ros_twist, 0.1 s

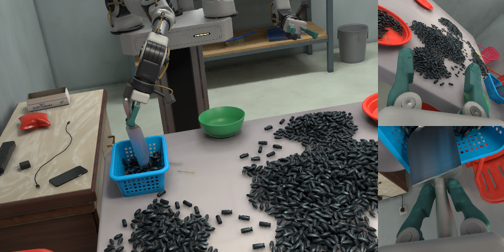R 634 -189 163, 12 -47 -87, 99 5 11, 16. L 289 424 232, 99 10 -8, 12 -93 36, 72. Camera 1940 -99 717, -91 5 -42, 11 99 -13

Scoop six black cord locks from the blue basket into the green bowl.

right_twist: {linear: {x: 0.020, y: -0.105, z: 0.051}, angular: {x: 0.70, y: 0.16, z: 0.07}}
right_gripper: {position: 0.000}
left_twist: {linear: {x: 0.000, y: 0.000, z: 0.000}, angular: {x: 0.00, y: 0.00, z: 0.00}}
left_gripper: {position: 0.072}
